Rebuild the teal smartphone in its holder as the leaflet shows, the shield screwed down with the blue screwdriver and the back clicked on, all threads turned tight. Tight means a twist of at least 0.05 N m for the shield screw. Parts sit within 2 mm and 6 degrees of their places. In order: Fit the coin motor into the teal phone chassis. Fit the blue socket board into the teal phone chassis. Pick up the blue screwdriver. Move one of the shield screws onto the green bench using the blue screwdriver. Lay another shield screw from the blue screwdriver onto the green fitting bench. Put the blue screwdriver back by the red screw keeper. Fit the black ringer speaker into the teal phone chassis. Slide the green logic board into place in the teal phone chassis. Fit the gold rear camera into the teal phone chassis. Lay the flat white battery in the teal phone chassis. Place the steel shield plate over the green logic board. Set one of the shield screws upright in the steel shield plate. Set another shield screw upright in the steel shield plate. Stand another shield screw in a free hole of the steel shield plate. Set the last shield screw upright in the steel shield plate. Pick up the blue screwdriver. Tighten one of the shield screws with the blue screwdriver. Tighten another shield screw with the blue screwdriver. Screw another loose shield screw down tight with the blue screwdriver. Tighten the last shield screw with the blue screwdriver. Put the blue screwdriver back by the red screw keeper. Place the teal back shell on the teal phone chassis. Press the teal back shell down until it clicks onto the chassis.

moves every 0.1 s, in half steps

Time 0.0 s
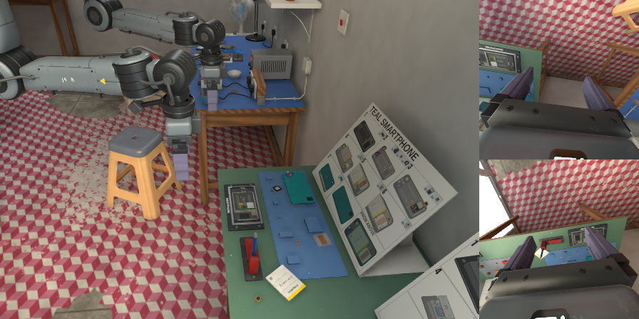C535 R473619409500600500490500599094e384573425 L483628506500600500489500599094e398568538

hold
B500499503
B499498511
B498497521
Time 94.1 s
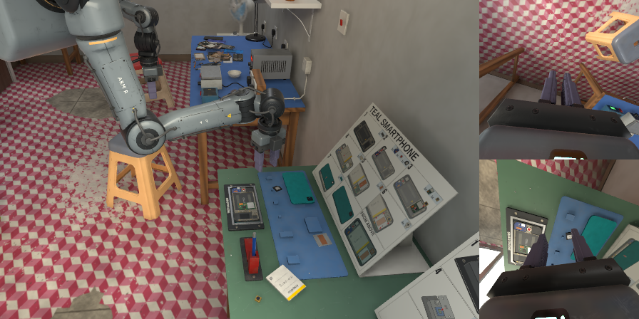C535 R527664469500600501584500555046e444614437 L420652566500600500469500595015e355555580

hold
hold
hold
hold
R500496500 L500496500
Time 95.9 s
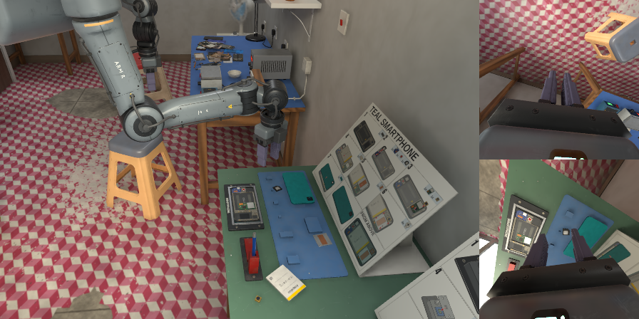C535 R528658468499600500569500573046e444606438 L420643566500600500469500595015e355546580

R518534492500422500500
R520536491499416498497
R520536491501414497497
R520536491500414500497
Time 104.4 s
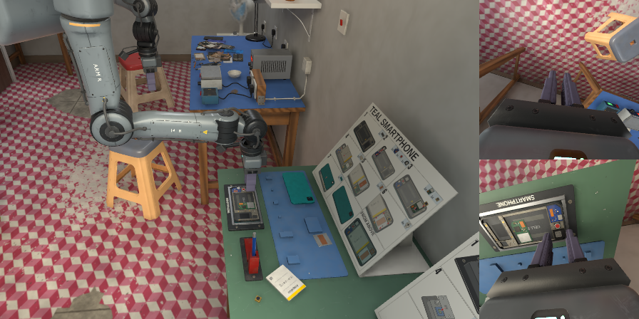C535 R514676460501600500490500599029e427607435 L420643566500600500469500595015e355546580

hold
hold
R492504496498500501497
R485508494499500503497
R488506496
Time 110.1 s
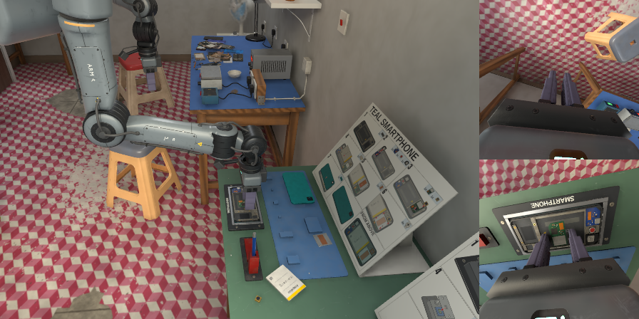C535 R513680445500600500487500599038e425607434 L420643566500600500469500595015e355546580

hold
R500500500
hold
R500500500500500500496
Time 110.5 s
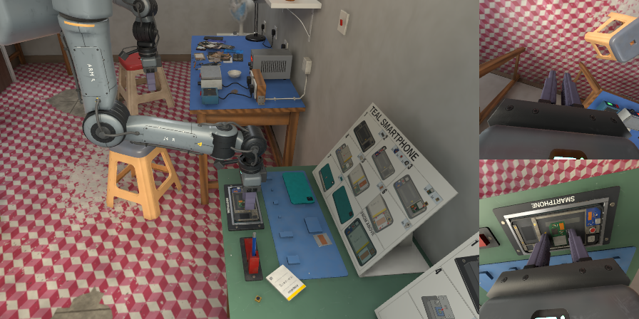C535 R513680444500600500487500599035e425607434 L420643566500600500469500595015e355546580

R500500500
R500500500500500500497
hold
R500500500500500500497
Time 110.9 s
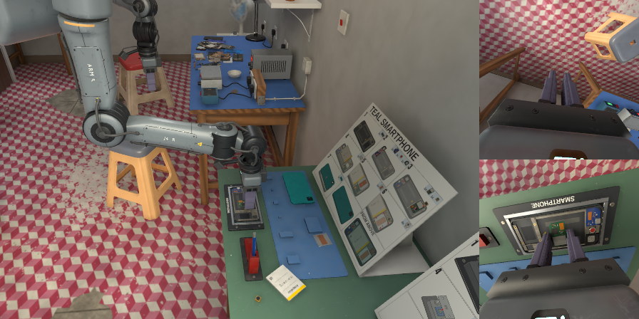C535 R513680444500600500487500599031e425607434 L420643566500600500469500595015e355546580

hold
R500500500500500500497
hold
hold
R500500500500500500496
R500500500500500500509
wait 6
R500498500
hold
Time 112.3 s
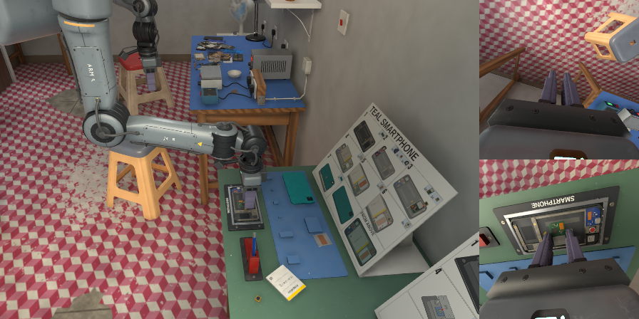C535 R513680444500600500487500599027e425607434 L420643566500600500469500595015e355546580

hold
R500500500500500500497
R500500500
hold
hold
R500500500500500500497
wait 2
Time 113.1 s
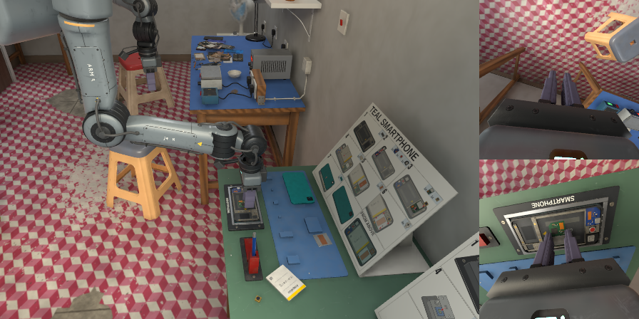C535 R513680444500600500487500599023e425607434 L420643566500600500469500595015e355546580

R499484498500500500496
R499470492500500500509
R494474470500502500497
R493486462
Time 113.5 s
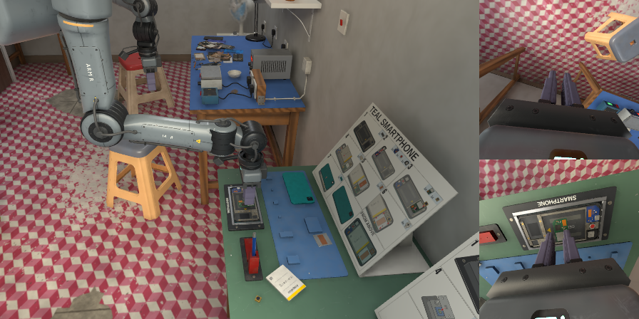C535 R513675442500600500488500599019e423607434 L420643566500600500469500595015e355546580

R497496478
R501500497500500500496
R501500502
R500500500500500500497
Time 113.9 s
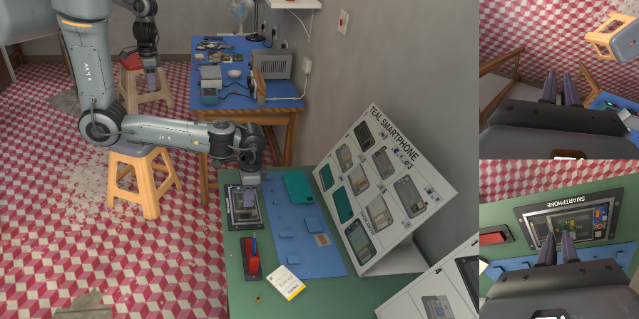C535 R512674439500600500488500599015e422607435 L420643566500600500469500595015e355546580

hold
R500500500500500500497
hold
R500500500500500500497
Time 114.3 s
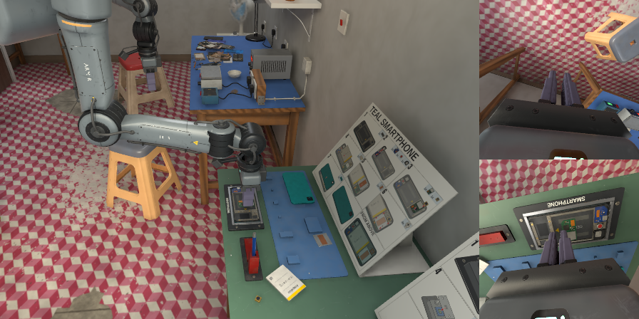C535 R512674439500600500488500599009e422607435 L420643566500600500469500595015e355546580

hold
R501500502500500500537
R502500512
R503500522
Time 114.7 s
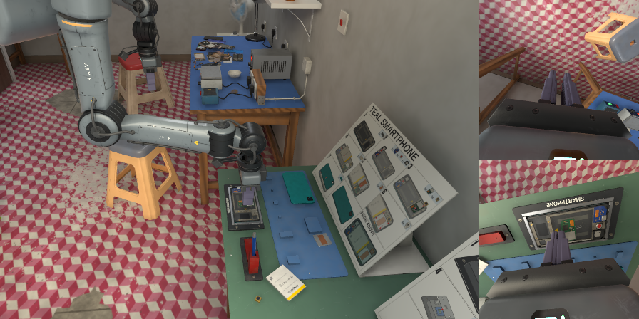C535 R512674440500600500488500599001e423607435 L420643566500600500469500595015e355546580

R503500527
R503500522
hold
R501500502
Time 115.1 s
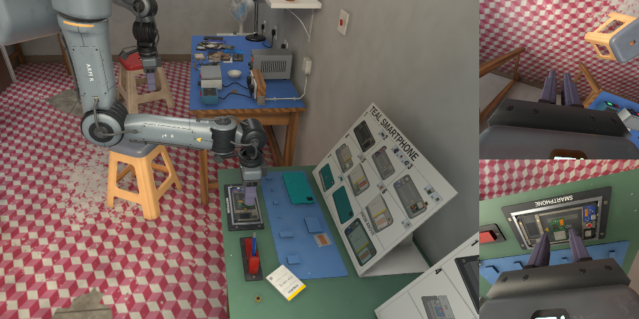C535 R513674444500600500488500599038e424607434 L420643566500600500469500595015e355546580

hold
hold
hold
R501512502
R501522502
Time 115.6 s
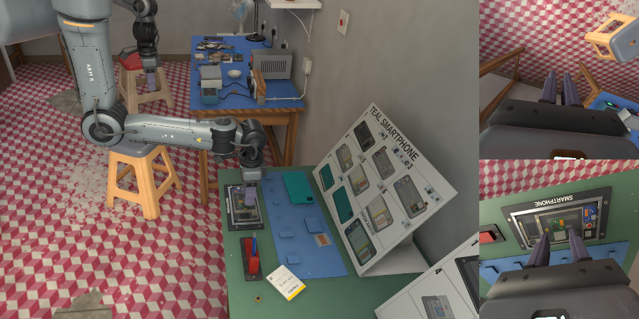C535 R513676444500600500488500599038e424607435 L420643566500600500469500595015e355546580

R500524500
R500520500
R500512500
R500504500
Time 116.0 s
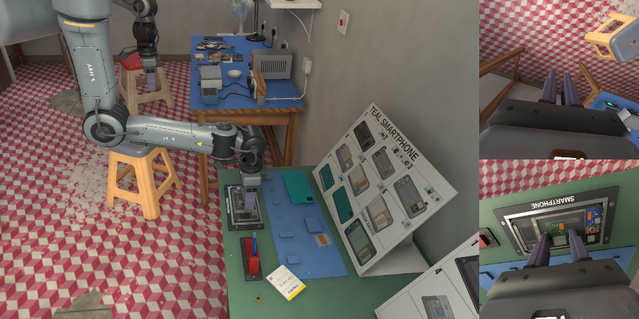C535 R513680444500600500488500599038e425607434 L420643566500600500469500595015e355546580

hold
hold
R500500500500500500497
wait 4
R500500500500500500497
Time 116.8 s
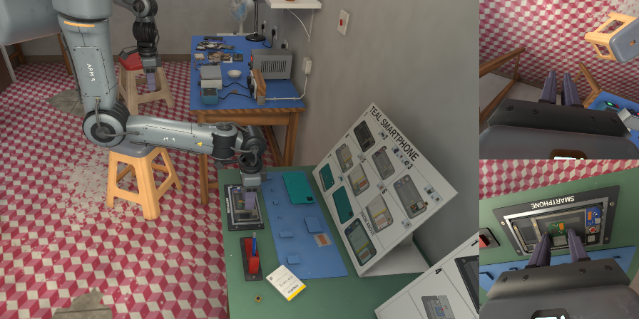C535 R513680444500600500488500599035e425607434 L420643566500600500469500595015e355546580

hold
R500500500500500500497
hold
R500500500500500500497
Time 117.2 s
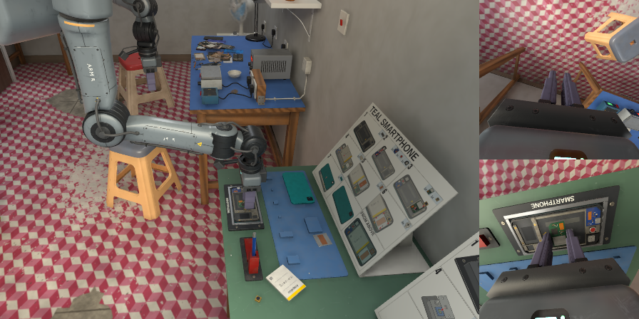C535 R513680444500600500488500599029e425607434 L420643566500600500469500595015e355546580

hold
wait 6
R500498500
hold
hold
